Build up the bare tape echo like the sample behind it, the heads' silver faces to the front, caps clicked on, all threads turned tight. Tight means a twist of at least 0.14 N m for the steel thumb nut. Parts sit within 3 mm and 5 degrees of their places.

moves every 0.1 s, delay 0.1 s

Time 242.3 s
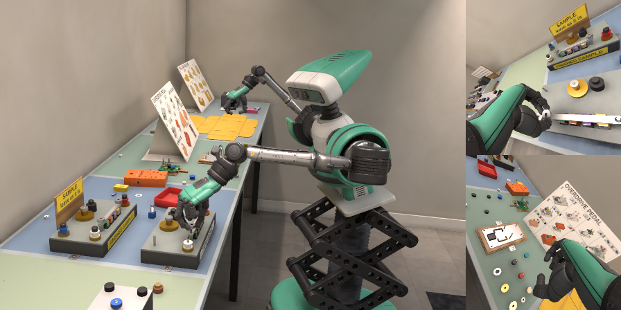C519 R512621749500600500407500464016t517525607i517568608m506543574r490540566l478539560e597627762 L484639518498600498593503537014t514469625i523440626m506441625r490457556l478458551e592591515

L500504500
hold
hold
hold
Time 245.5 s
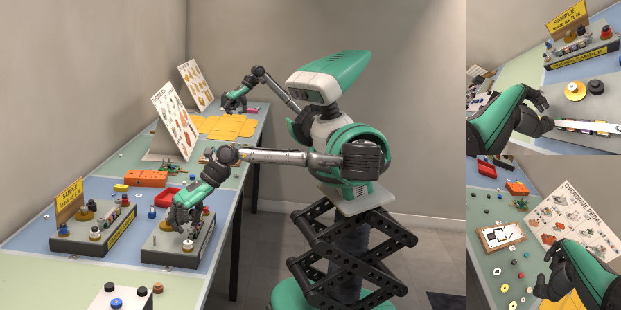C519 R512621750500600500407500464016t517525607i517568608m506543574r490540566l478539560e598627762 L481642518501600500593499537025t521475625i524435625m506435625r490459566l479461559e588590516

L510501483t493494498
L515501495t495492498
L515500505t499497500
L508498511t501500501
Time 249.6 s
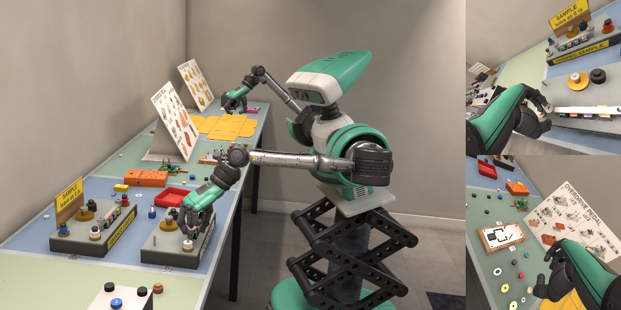C519 R512621749500600501407500464016t517525607i517568608m506543574r490540566l478539560e597627762 L486642517501600499593500538024t515471624i524430626m506434625r491459566l479461559e593591514

L494500515m500504499
L484500494i500501500m500507498
L483500480i500499500m500506499
L496500479m500502500
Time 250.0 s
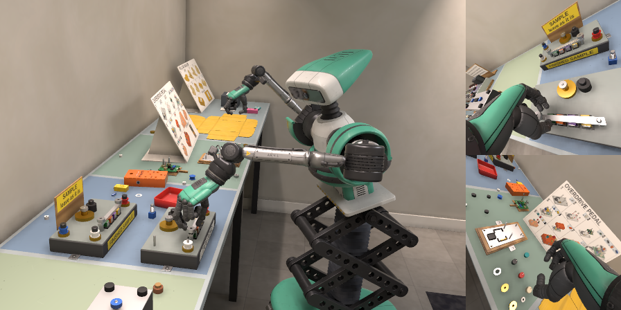C519 R512621750500600500407500464016t517525607i517568608m506543574r490540566l478539560e598627762 L483642523501600499593499537022t515472624i524436625m506434625r491459566l479461559e588589516

L507500482m500499500
L509499479
L509500480t493496499m500499500
L513501488t494492499
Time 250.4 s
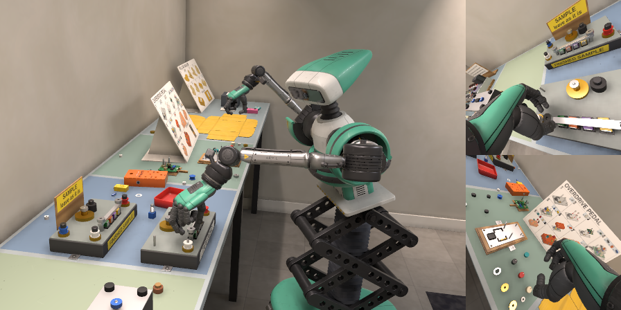C519 R513621750500600500407500464016t517525607i517568608m506543574r490540566l478539560e598627762 L482642516501600500593499537029t519478625i524435625m506435625r491459566l479461559e589590516

L515501500
L512499508t501499500
L503499515
L494500524
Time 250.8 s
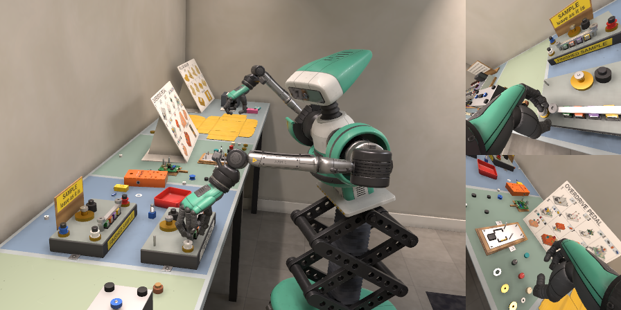C519 R512621749500600500407500464016t517525607i517568608m506543574r490540566l478539560e598627762 L487642514501600499593499537021t514471624i524434625m506435625r491459566l479461559e594592514

L491500529i500502500
L495500528i500506499
L494500515
L484500495i500501500m500507498
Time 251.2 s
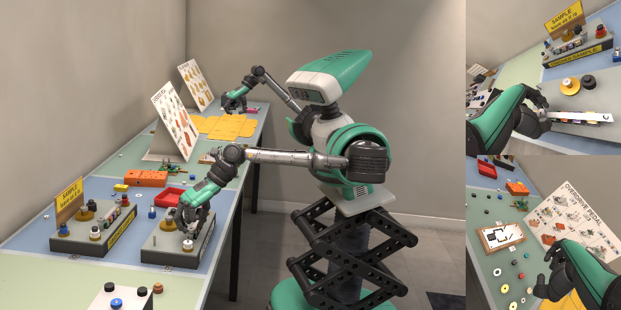C519 R512621749500600501407500464016t517525607i517568608m506543574r490540566l478539560e598627762 L485642523501600499593499537025t515471624i524434625m506429627r491459566l479461559e591590515

L484500481m500505498
L496500480i500499500m500501500
L507500481e510509495
L508499478m500499501
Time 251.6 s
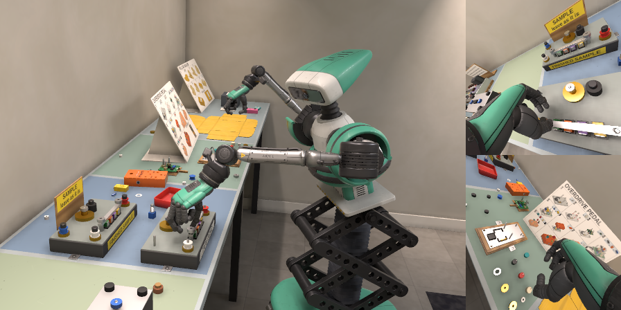C519 R512621750500600500407500464016t517525607i517568608m506543574r490540566l478539560e598627762 L480642519501600500593499537023t518473624i524435625m506436624r491459566l479461559e587589517

L509500479t493497499
L513500489t493492499
L515501501
L512499508t500499500
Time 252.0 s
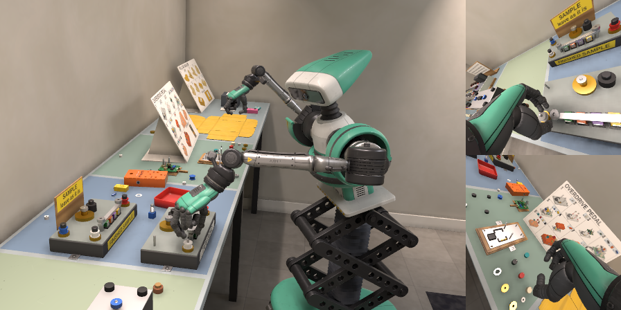C519 R512621749500600501407500464016t517525607i517568608m506543574r490540566l478539560e597627762 L484642513501600500593499537023t514473624i524435625m506435625r491459566l479461559e592592515

L503499515
L494500524t502501500
L491501529
L496500528i500506499
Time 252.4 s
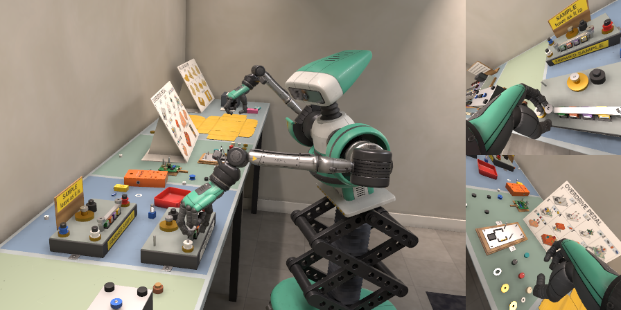C519 R512621749500600501407500464016t517525607i517568608m506543574r490540566l478539560e597627762 L486642518501600500593500537024t514471624i524430626m506435625r491459566l479461559e593592514

L501499520i500503500
L502499510i500501500m500507498
Li500499500m500506498
L500500500i500499500
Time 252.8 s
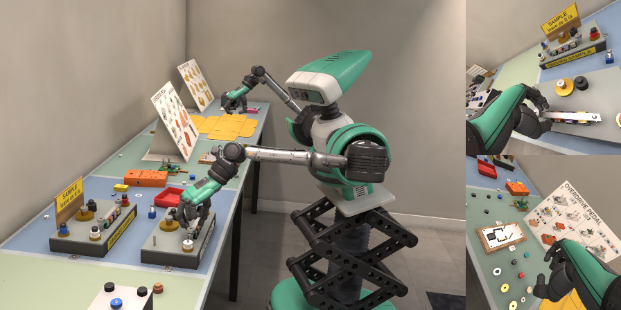C519 R512621750500600500407500464016t517525607i517568608m506543574r490540566l478539560e597627762 L485642526501600499593499537022t515472624i524436625m506434626r491459566l479461559e591590515

hold
L498500499
L488499490
L480500480
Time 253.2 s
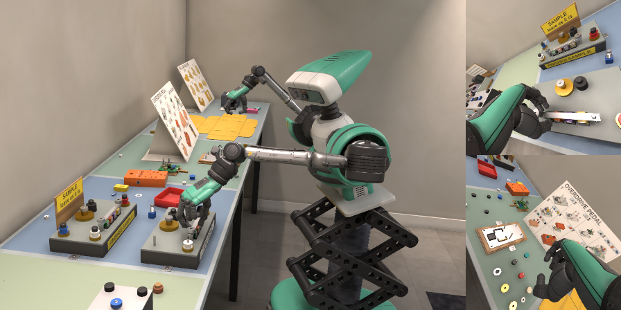C519 R512621749500600500407500464016t517525607i517568608m506543574r490540566l478539560e597627762 L485642525501600499593499537021t515472624i524435625m507436625r491459566l479461559e591590515

L489500478m500499500
L504500481m500498500
L510499480t498499500m500498501
L508500478t494498500
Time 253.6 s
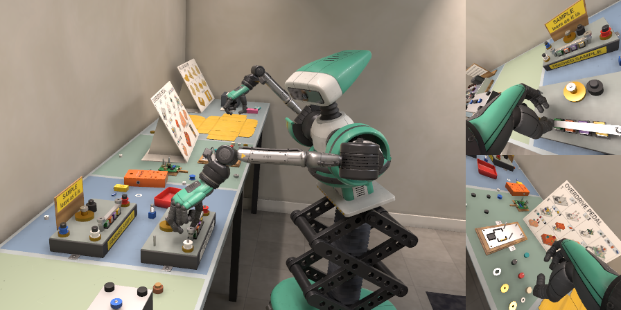C519 R512621750500600500407500464016t517525607i517568608m506543574r490540566l478539560e597627762 L481642519501600500593499537023t520473625i524435625m507436625r490459566l479461559e588589516

L510500483t492495499
L514501495t495492498
L514500505t499498499
L509499511t501500500
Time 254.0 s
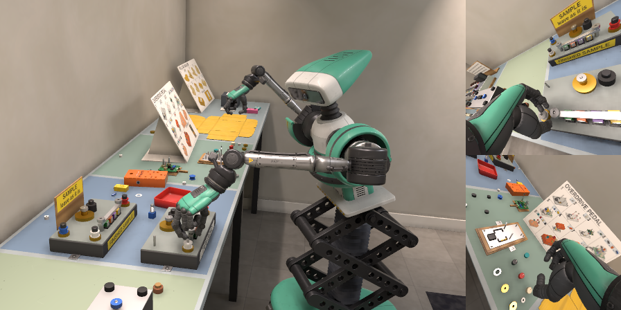C519 R512621749500600501407500464016t517525607i517568608m506543574r490540566l478539560e597627762 L485643513501600500593499537022t514472624i524435625m507435626r491459566l479461559e592591515

L499499519
L492500527e488497503
L492501530i500504499
L496500523t501500500i500506499
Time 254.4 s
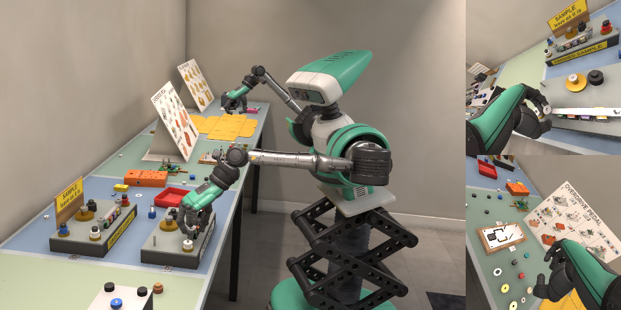C519 R512621749500600501407500464016t517525607i517568608m506543574r490540566l478539560e597627762 L486642519501600499593500537025t514472624i524430626m506434626r490459566l479461559e592591515

L490500505i500502500m500506498
L482499487i500500501m500507497
L488500479i500499500m500502499
L502501481
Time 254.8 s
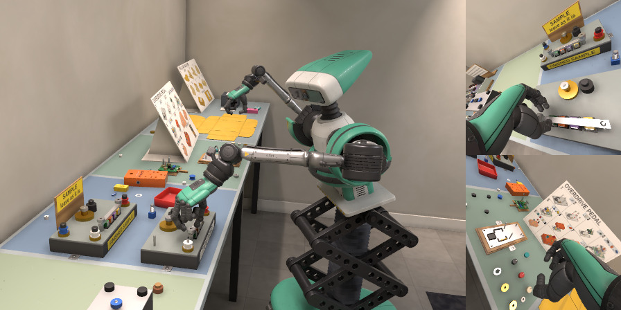C519 R513621750500600500407500464016t517525607i517568608m506543574r490540566l478539560e597627762 L481642522501600499593499537022t515472624i524435626m506435625r491459566l479461559e587589516

L509500480m500499501
L509500477t494498500
L511501483t492495499
L515501494t494492499
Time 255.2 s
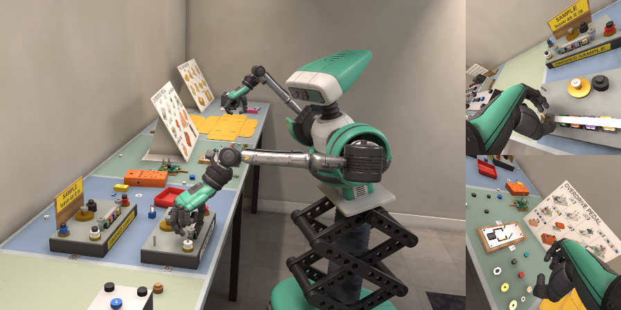C519 R513621750500600500407500464016t517525607i517568608m506543574r490540566l478539560e597627762 L483642515501600499593499537028t518478625i524435625m507435625r491459566l479461559e589591516

L514500505t499497499
L508498511t501500500
L498499520
L491500527
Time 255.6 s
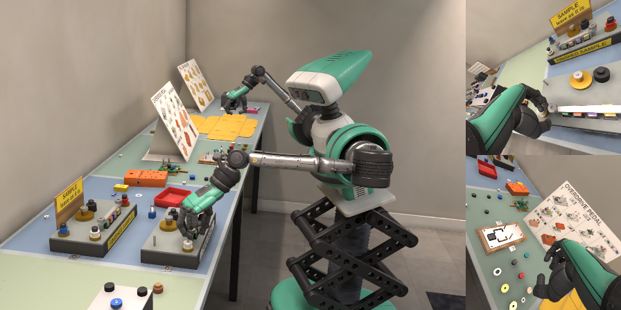C519 R512621749500600500407500464016t517525607i517568608m506543574r490540566l478539560e597627762 L487642515501600499593499537022t514471624i524434625m507435625r490459566l479461559e594592514

L492500530
L496500523i500505499
L490500505i500501500m500506498
L482500486m499506498
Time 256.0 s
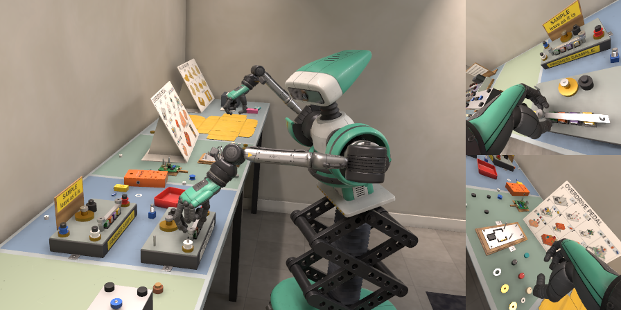C519 R512621749500600501407500464016t517525607i517568608m506543574r490540566l478539560e597627762 L484643524501600499593499537024t515471624i524435625m507431627r491459566l479461559e591590515

L489500479m500502499
L503500482
L513500486m500499500
L514500489t495497499
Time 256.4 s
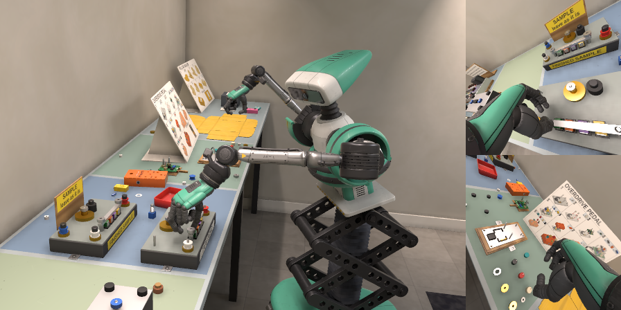C519 R512621750500600500407500464016t517525607i517568608m506543574r490540566l478539560e597627762 L481642519501600500593499537024t519474625i524435625m506436625r491459566l479461559e588589516

L508501496t493496499
L501501505
L498500507t500499500
Lt501501500
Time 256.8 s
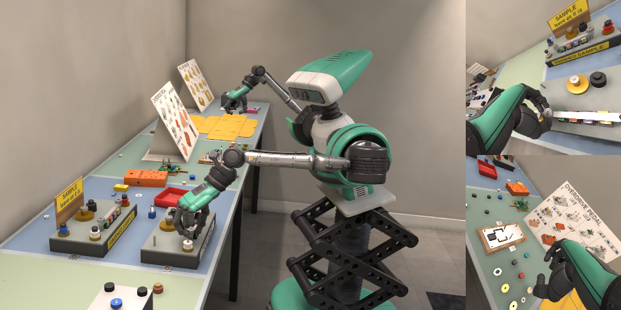C519 R512621749500600501407500464016t517525607i517568608m506543574r490540566l478539560e597627762 L484643517501600500593499537021t514471624i524435625m506435625r491459566l479461559e591590515

hold
hold
L500500500
hold
hold
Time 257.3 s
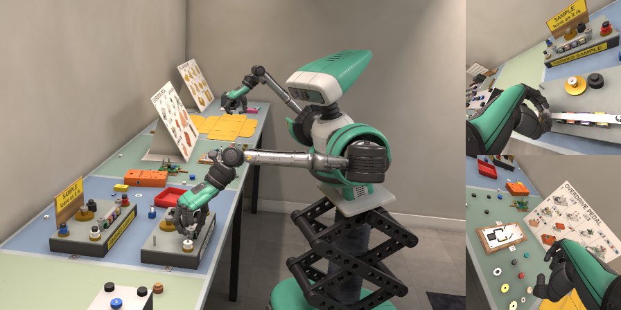C519 R512621749500600501407500464016t517525607i517568608m506543574r490540566l478539560e597627762 L484643518501600500593499537022t515472624i524435625m506435625r491459566l479461559e591590515

L500500501
hold
hold
L500500500
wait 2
Lt500496500i500505500m500504500
hold
Lt500496500i500505500m500504500
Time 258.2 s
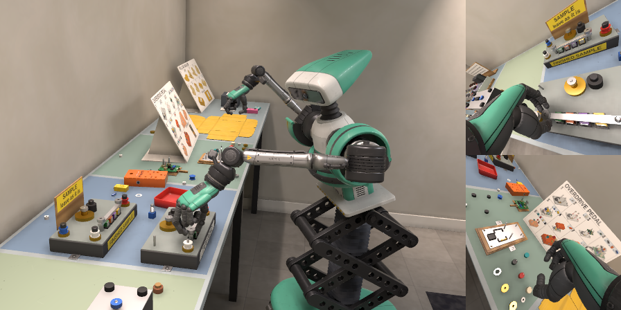C519 R512621749500600500407500464016t517525607i517568608m506543574r490540566l478539560e597627762 L484643518501600500593499537019t515471624i524437625m506437625r491459566l479461559e590590515

Lt500501500i500505500m500504500
Li500505500m500499500
Lt501495499i499502499m500501499
Lt502484496i498505498m500505498r500500498l500499498
Lt502480494i498508496m500508496r500500497l500500497
L500499500500509500500t501485495i499507497m500507497e502506498
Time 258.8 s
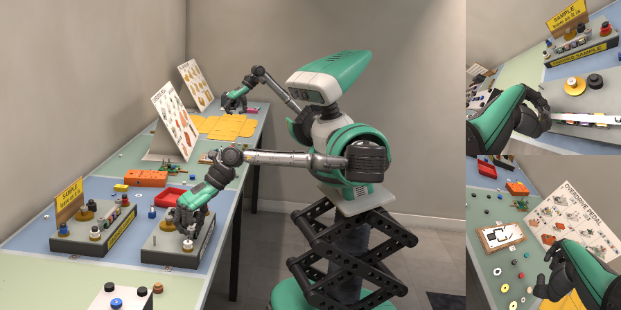C519 R512621749500600500407500464016t517525607i517568608m506543574r490540566l478539560e597627762 L484643518501600500593499537015t515469624i524441625m506439625r491459565l479461559e590590515

L500499499500523500500t501484495i499509497m500508497r499500497l501500497
L500499499501535500500r499500497
L500499500501540500500l501499498
L500499500500541501500t499481493i498510496r500500497l500500498
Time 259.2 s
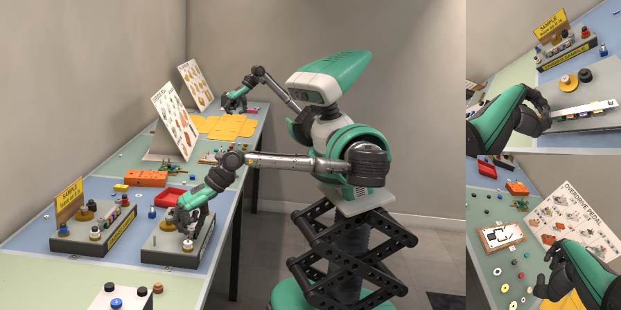C519 R512621749500600500407500464016t517525607i517568608m506543574r490540566l478539560e597627762 L484643518502600500599498512013t517468624i524441625m507440625r490460561l479461555e592593514

L501499500500541501500t498479492i497511496m499509496l500500498
L501499500500541501500t497476491i497512495m499509496r500499497l500500498
L500499500500541500500i497513495l500499498
L500499500500533500500t495478492i498514495r500499498
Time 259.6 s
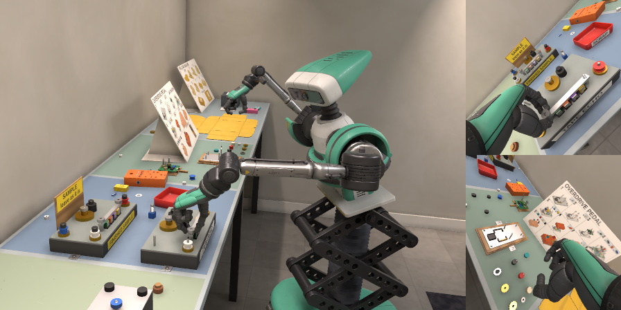C519 R512621749500600500407500464016t517525607i517568608m506543574r490540566l478539560e597627762 L484643518501600500590499457012t519467624i523440625m506441624r490460559l479460553e587595515

L500499501500519500500r500499498l500499499
Lt492478491l500499499
hold
Lt489478491i499515494r500498499
